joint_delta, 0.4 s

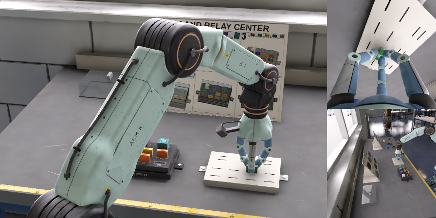R joints 22 34 81 5 55 -31, 517 -208 42, 0 0 -100, 99 13 0, 10, tips 0 -17 147, 9 6 148, -9 6 147. Torso joints 172. Base. Camera -665 -417 844, 82 31 -47, 34 -94 -3

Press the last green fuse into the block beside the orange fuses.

R500500500500500500499t500523487i473484478m527484478
